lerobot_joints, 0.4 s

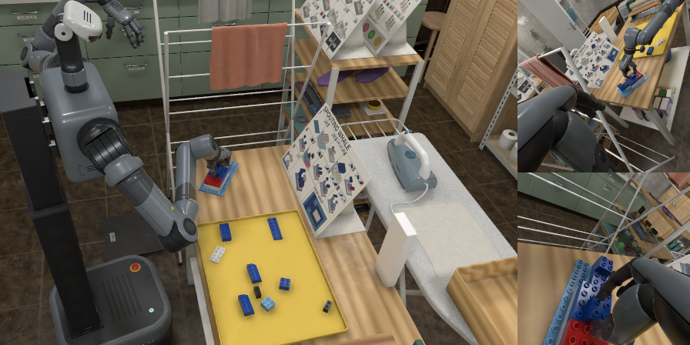R joints 23 43 -56 123 20 -65 39, 470 -33 868, 0 0 -100, 83 56 0, 13, tips 16 27 123, 25 68 124, 6 45 64, -14 42 56. L joints -28 63 78 132 125 -106 -20, 278 410 1204, 1 0 -100, -66 75 0, 96, tips 17 13 122, 29 -106 123, 6 -107 125, -18 -107 121. Torso joints 687. Base. Camera -72 -1281 2129, 37 63 -68, 89 -44 7
{"right_j1.pos": 22.9, "right_j2.pos": 43.1, "right_j3.pos": -55.7, "right_j4.pos": 123.2, "right_j5.pos": 20.0, "right_j6.pos": -64.9, "right_j7.pos": 39.2, "right_grip.pos": 13, "right_thumb_x.pos": 16.3, "right_thumb_y.pos": 27.0, "right_thumb_z.pos": 123.1, "right_index_x.pos": 25.4, "right_index_y.pos": 67.6, "right_index_z.pos": 124.3, "right_middle_x.pos": 5.6, "right_middle_y.pos": 44.9, "right_middle_z.pos": 63.6, "right_ring_x.pos": -13.5, "right_ring_y.pos": 42.3, "right_ring_z.pos": 56.3, "left_j1.pos": -28.4, "left_j2.pos": 62.8, "left_j3.pos": 77.7, "left_j4.pos": 131.6, "left_j5.pos": 124.6, "left_j6.pos": -106.1, "left_j7.pos": -20.0, "left_grip.pos": 100, "left_thumb_x.pos": 16.9, "left_thumb_y.pos": 12.7, "left_thumb_z.pos": 121.9, "left_index_x.pos": 29.1, "left_index_y.pos": -106.0, "left_index_z.pos": 123.5, "left_middle_x.pos": 5.6, "left_middle_y.pos": -106.9, "left_middle_z.pos": 124.6, "left_ring_x.pos": -18.0, "left_ring_y.pos": -107.0, "left_ring_z.pos": 121.0, "t1.pos": 686.6, "forward.pos": 0.0, "left.pos": 0.0, "turn_left.pos": 0.0}

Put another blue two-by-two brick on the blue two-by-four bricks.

{"right_j1.pos": 22.5, "right_j2.pos": 42.6, "right_j3.pos": -56.4, "right_j4.pos": 121.3, "right_j5.pos": 19.5, "right_j6.pos": -63.6, "right_j7.pos": 38.9, "right_grip.pos": 0, "right_thumb_x.pos": 20.1, "right_thumb_y.pos": 56.1, "right_thumb_z.pos": 112.8, "right_index_x.pos": 23.4, "right_index_y.pos": 38.7, "right_index_z.pos": 112.3, "right_middle_x.pos": 5.6, "right_middle_y.pos": 45.0, "right_middle_z.pos": 63.5, "right_ring_x.pos": -13.5, "right_ring_y.pos": 43.3, "right_ring_z.pos": 56.3, "left_j1.pos": -28.3, "left_j2.pos": 63.2, "left_j3.pos": 77.2, "left_j4.pos": 131.3, "left_j5.pos": 124.3, "left_j6.pos": -105.8, "left_j7.pos": -20.0, "left_grip.pos": 100, "left_thumb_x.pos": 16.9, "left_thumb_y.pos": 12.7, "left_thumb_z.pos": 122.0, "left_index_x.pos": 29.1, "left_index_y.pos": -106.0, "left_index_z.pos": 123.5, "left_middle_x.pos": 5.6, "left_middle_y.pos": -106.9, "left_middle_z.pos": 124.6, "left_ring_x.pos": -18.0, "left_ring_y.pos": -107.0, "left_ring_z.pos": 121.0, "t1.pos": 686.0, "forward.pos": 0.0, "left.pos": 0.0, "turn_left.pos": 0.0}
